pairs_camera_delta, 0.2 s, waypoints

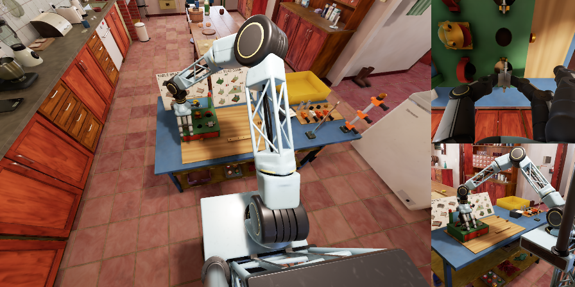R -194 -139 971, 0 58 82, 15 81 -57, 18, tips 0 -21 175, 30 108 170, 0 20 177, -30 105 171. Base. Camera 860, 0 -57 -82

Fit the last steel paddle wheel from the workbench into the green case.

position x=+2 y=+4 z=+8 rotation rx=+0.0 ry=-0.7 rz=-1.9 grip=-14 thumb thumb_x=+0 thumb_y=+3 thumb_z=-1 index index_x=+0 index_y=-2 index_z=+1 middle middle_x=+0 middle_y=-5 middle_z=-2 ring ring_x=+0 ring_y=+1 ring_z=+0 | base forward=+0 left=+0 turn_left=+0.0
